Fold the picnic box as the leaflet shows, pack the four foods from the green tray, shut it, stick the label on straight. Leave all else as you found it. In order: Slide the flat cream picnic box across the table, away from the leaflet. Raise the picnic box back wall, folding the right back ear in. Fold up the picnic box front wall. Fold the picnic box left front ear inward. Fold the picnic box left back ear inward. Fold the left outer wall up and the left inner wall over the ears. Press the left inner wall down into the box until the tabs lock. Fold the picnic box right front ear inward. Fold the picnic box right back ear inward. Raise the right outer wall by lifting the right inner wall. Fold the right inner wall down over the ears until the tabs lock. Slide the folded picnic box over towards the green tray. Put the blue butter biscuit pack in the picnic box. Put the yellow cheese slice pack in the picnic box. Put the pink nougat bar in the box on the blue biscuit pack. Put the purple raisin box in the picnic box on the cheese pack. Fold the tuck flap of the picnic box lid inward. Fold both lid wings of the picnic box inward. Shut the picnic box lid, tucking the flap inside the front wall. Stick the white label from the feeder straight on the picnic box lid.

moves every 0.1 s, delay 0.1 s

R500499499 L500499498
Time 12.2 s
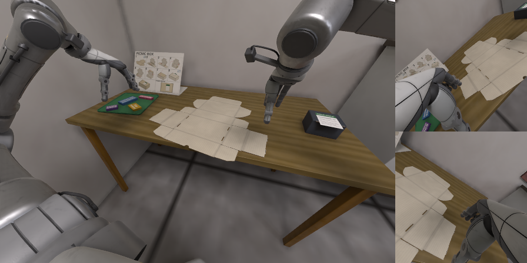C537 R554550347500600500549500587104t509490633i525612635m507613635r489613631e613510275 L429545371500600500451500413104t509510633i525388635m506387635r489387631e364553309 E529537

R501498498 L500497499
R501495498e500496501 L501494499e500495500
R501490499e500492501 L501490498e500490500
R500486499e499487502 L500486498e500486500
R500482498e499484501 L500482498e500483500
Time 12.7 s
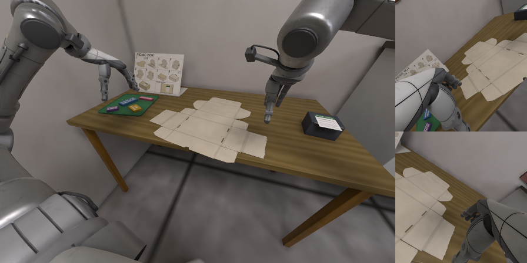C537 R554550347500600500549500587104t509490633i525612635m507613635r489613631e613511275 L429544370500600500451500413104t509510633i525388635m506387635r489387631e364554309 E529537

R500478498e499481501 L500477499e500479501
R501474498e499479501 L501474498e501475501
R501474499e499477501 L501474498e500475501
R500476499e499477501 L500475498e500476500
R500477499e499478501 L500476499e500477500
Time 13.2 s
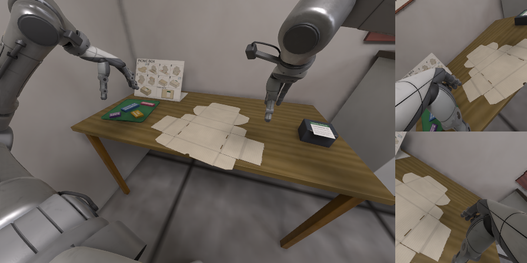C537 R554549347500600500549500587104t509490633i525612635m507613635r489613631e613511274 L429543370500600500451500413104t509510633i525388635m506387635r489387631e365554310 E529537

R500477498e499479501 L500477499e500478500
R501477498e499480501 L501478498e500478500
R501479498e499481501 L501479498e500480500
R500481499e499482501 L501480498e500481500
R500481499e499483502 L500481499e500481500
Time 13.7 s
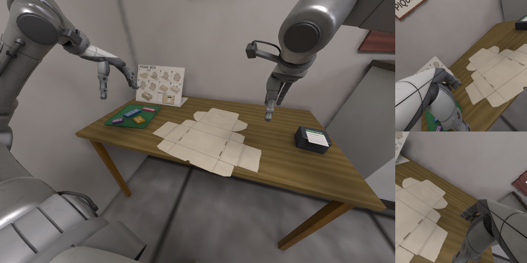C537 R554548347500600500549500587104t509490633i525612635m507613635r489613631e613510274 L429543370500600500451500413104t509510633i525388635m506387635r489387631e365553310 E529537

R500481498e500482502 L500481499e500481500
R501479498e500480501 L500479498e500479500
R501477498e499480501 L501477498e500478500
R500479498e499481501 L501478498e500479500
R500480499e499482502 L500479498e500480500
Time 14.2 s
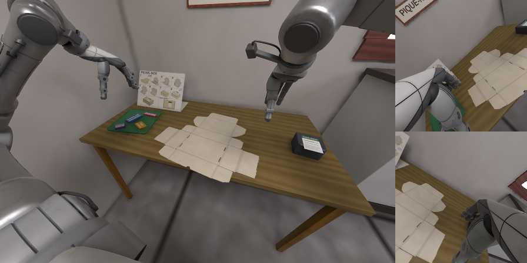C537 R554548346500600500549500587104t509490633i525612635m507613635r489613631e613510274 L429543370500600500451500413104t509510633i525388635m506387635r489387631e365553310 E529537

R500480499e499481502 L500479499e500480500
R501479498e499480501 L500479499e500479500
R501480498e500481501 L501480498e500480500
R501479498e499481501 L501478498e500479500
R500480498e499482502 L500480498e500481500
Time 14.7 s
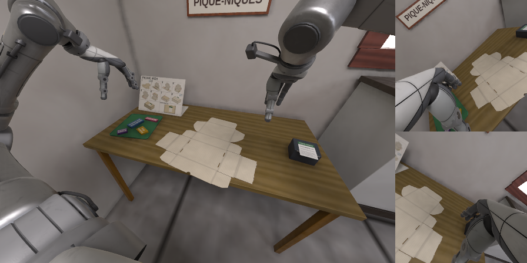C537 R554549346500600500549500587104t509490633i525612635m507613635r489613631e613511274 L429543370500600500451500413104t509510633i525388635m506387635r489387631e365553310 E529537

R500479498e499481502 L500479498e500480500
R500478499e499480501 L501478498e500478500
R501479499e499481501 L501479498e500479500
R501481498e499482501 L500480498e500481500
R501481498e499482502 L500480498e500481500
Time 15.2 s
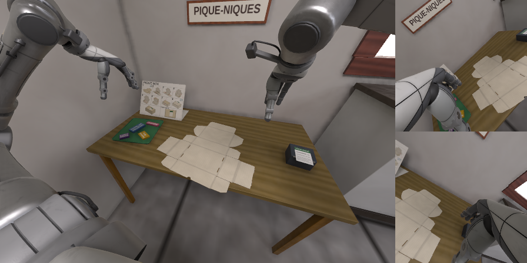C537 R554548347500600500549500587104t509490633i525612635m507613635r489613631e613509274 L429543370500600500451500413104t509510633i525388635m506387635r489387631e365552309 E529537

R500483498e500483502 L501483498e500483500
R500487498e500486503 L501487498e499486499
R500493498e500492502 L500492499
L500496499
R501498499
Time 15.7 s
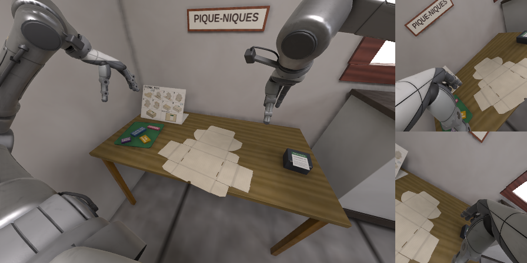C537 R554551346500600500549500587104t509490633i525612635m507613635r489613631e613510275 L429545371500600500451500413104t509510633i525388635m506387635r489387631e364554309 E529537

hold
hold
hold
L500499498
L500501502500499498500
L499506510500498494500
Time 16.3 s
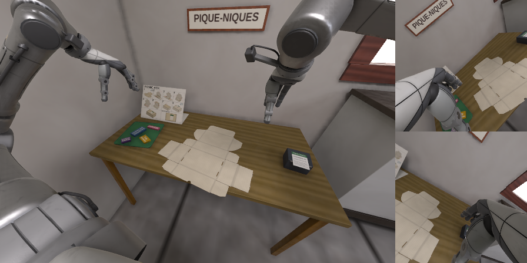C537 R554550347500600500549500587104t509490633i525612635m507613635r489613631e613510274 L429545371501600500451500413104t509510633i525388635m506387635r489387631e364554309 E529537

L497511517500497490500e502521503
L496517524500496486500e504532505
L495524532500494483500e506539505
L495532541499492482500e511545508
L498541548498491482500e519551514
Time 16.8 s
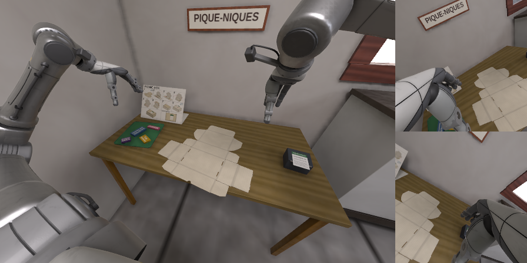C537 R554550347500600500549500587104t509490633i525612635m507613635r489613631e613510274 L428554385525597499460510409104t509510633i525388635m506387635r489387631e366567311 E529537

L505551554498491482500e528555519
L518562558497492483500e538558523
L536571558496493484500e549558526
L557577555496495487500e560556528
L580579550496498490500e571551529
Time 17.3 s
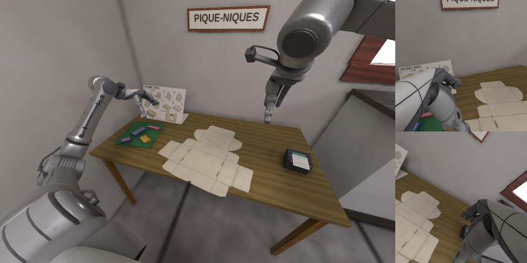C537 R554550346500600500549500587104t509490633i525612635m507613635r489613631e613510274 L439587415554584497477512403104t509510633i525388635m506387635r489387631e383596321 E529537

L601579542496501494500e581543530
L615579534495503499500e590531530
L626578524495506505500e598519529
L634569509498510510500e602507525
L636555492501513514500e601496517
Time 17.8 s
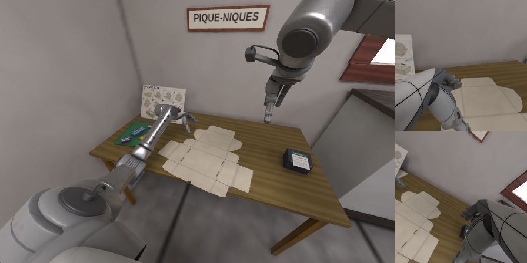C537 R554550346500600500549500587104t509490633i525612635m507613635r489613631e613510274 L498630434556581483470501405104t509510633i525388635m506387635r489387631e427614337 E529537

L631540479505514517500e597487510
L616524473508515519500e589480505
L591510474510515520500e576474502
R499499498 L569500477510514519500e565471499
L553494481510512517500
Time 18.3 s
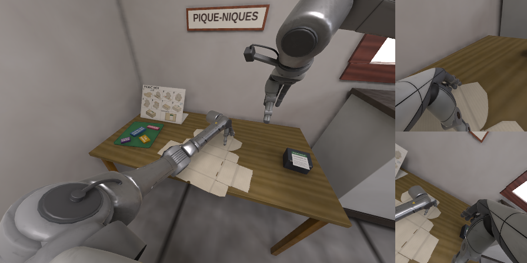C537 R553550346500600500549500587104t509490633i525612635m507613635r489613631e612510274 L552647425525595480447496415104t509510633i525388635m506387635r489387631e474607342 E529537

L540491484510510515500
L530490488509507512500
L520492491507505508500
L511494494504503505500
hold
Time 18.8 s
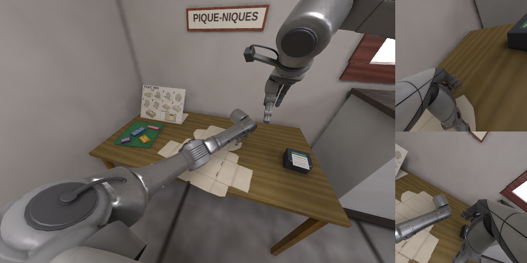C537 R553550346500600500549500587104t509490633i525612635m507613635r489613631e612510274 L573644418496600494434493425104t509510633i525388635m506387635r489387631e495596340 E529537

hold
hold
hold
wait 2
L499498497
L498497497
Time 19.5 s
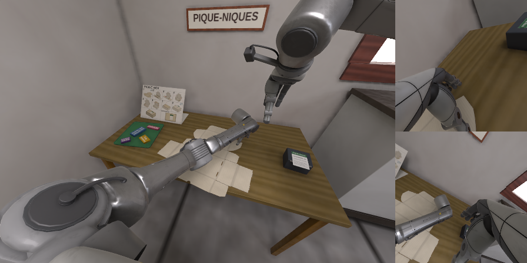C537 R553550346500600500549500587104t509490633i525612635m507613635r489613631e612510274 L574644418496600495434493425104t509510633i525388635m506387635r489387631e496595340 E529537

L498497497
hold
hold
hold
B499503501
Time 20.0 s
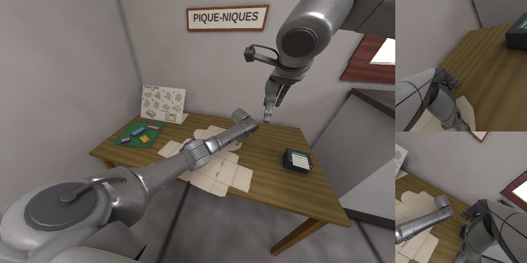C537 R553550346500600500549500587104t509490633i525612635m507613635r489613631e612510274 L573643417496600495434493425104t509510633i525388635m506387635r489387631e495596340 E529537

B494510506
B488521512
B483531518
B478540523
B473547528
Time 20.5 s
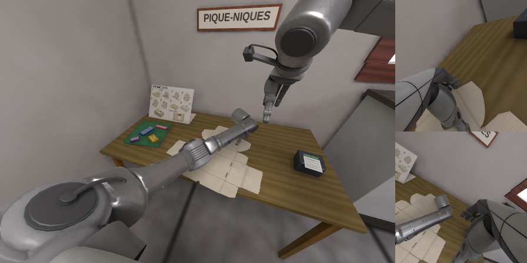C537 R552550346500600500549500587104t509490633i525612635m507613635r489613631e613509273 L572643418495600495434493425104t509510633i525388635m506387635r489387631e497596340 E529537

B470552531
B468554532
B468555532
B470553531
B473548529
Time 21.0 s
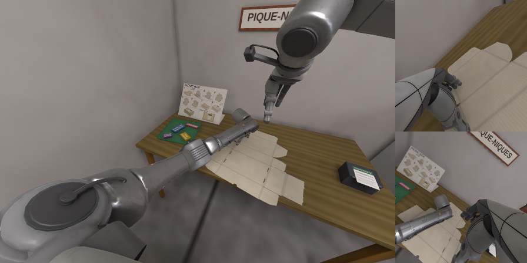C537 R553550346500600500549500587104t509490633i525612635m507613635r489613631e616510272 L573643417496600495434493425104t509510633i525388635m506387635r489387631e500596340 E529537

B476542525
B480534520
L502499497 B486524515
B493513509
hold
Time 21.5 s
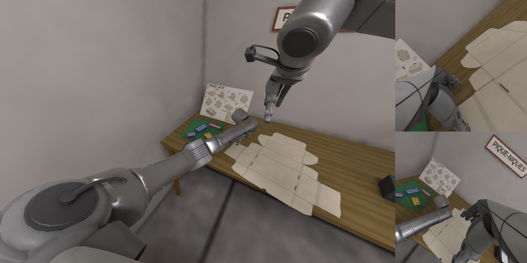C537 R554550346501600500549500587104t509490633i525612635m507613635r489613631e614510274 L574643417496600494434493425104t509510633i525388635m506387635r489387631e498596340 E529537

hold
hold
hold
hold
hold
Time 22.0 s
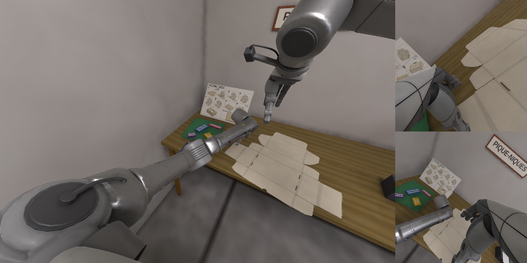C537 R553550346500600500549500587104t509490633i525612635m507613635r489613631e611510274 L573644417495600495434493425104t509510633i525388635m506387635r489387631e495596340 E529537

hold
hold
hold
hold
E493501
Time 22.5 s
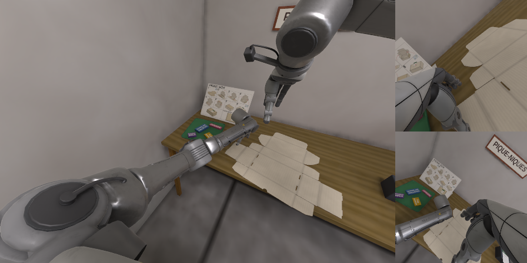C537 R553550346500600500549500587104t509490633i525612635m507613635r489613631e612510274 L573644417496600494434493425104t509510633i525388635m506387635r489387631e495596340 E529537

E471505
E438511
E406517
E387521
E385522
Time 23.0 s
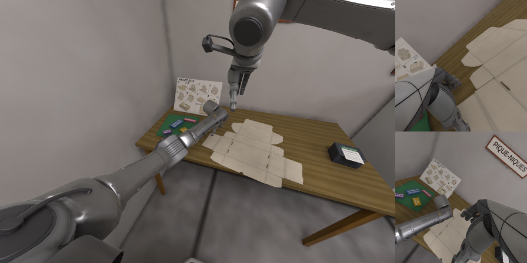C540 R520549357500600500523500597104t509490633i525612635m507613635r489613631e596509304 L519643431497600493457493410104t509510633i525388635m506387635r489387631e466595335 E513540

E403518
E436512
hold
hold
hold
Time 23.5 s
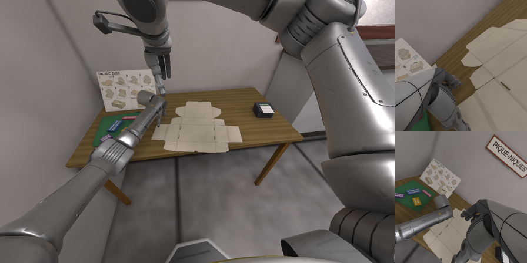C544 R468548356500600500482500598104t509490633i525612635m507613635r489613631e558507337 L438641424500600493497493400104t509510633i525388635m506387635r489387631e427593315 E490544

hold
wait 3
R499500498499500501500
R495503495497500503500
R490508489493499506500e500510504
R484512483489498511500e501514506
